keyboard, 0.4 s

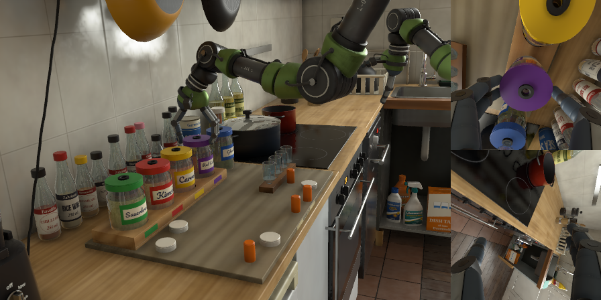R 502 231 1512, -24 65 72, -21 -76 62, 126, tips 0 -75 146, 12 74 147, -12 74 147. L -101 316 1210, 1 100 -1, -97 1 23, 74, tips 0 47 145, 12 -45 146, -12 -44 147. Base. Camera 460, -2 28 96, 100 6 0

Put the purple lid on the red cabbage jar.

L> e2 x15
